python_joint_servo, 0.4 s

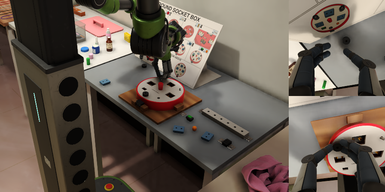R joints -33 4 74 37 -58 112, 412 59 73, -1 -1 -100, -6 -100 1, 16, tips 0 -17 145, 12 16 146, -12 16 146. L joints 16 14 61 25 -101 44, 486 296 67, 4 6 -100, -48 -87 -7, 32, tips 0 25 145, 12 -24 147, -12 -24 146. Torso joints 816. Base. Camera -493 -922 836, 53 65 -55, 77 -63 1
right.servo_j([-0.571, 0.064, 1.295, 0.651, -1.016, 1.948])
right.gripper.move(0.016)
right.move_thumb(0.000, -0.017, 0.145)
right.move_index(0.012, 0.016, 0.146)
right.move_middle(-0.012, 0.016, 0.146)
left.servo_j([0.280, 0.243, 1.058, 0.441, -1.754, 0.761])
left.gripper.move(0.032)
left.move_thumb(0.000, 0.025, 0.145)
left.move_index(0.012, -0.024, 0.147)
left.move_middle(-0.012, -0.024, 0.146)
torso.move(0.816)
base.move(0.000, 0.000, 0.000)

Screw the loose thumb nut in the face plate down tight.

right.servo_j([-0.554, 0.085, 1.266, 0.694, -1.105, 1.794])
right.gripper.move(0.023)
right.move_thumb(0.000, -0.021, 0.145)
right.move_index(0.012, 0.020, 0.146)
right.move_middle(-0.012, 0.020, 0.146)
left.servo_j([0.280, 0.245, 1.053, 0.440, -1.753, 0.760])
left.move_index(0.012, -0.023, 0.147)
